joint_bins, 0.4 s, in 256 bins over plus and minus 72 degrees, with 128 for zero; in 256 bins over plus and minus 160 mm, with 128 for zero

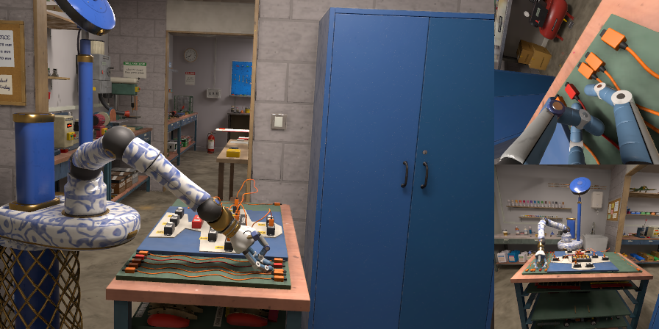R joints 39 66 47 90 48 -4 77, 740 13 35, 69 33 -65, -59 -26 -76, 33, tips 0 28 102, 20 11 146, -20 11 147. Torso joints 574. Base. Camera 1150 -1338 555, -34 93 -15, 93 35 4

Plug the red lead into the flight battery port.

123 128 125 124 130 129 129 60 128 128 128 128 128 127 128 128 128 128 128 128 128
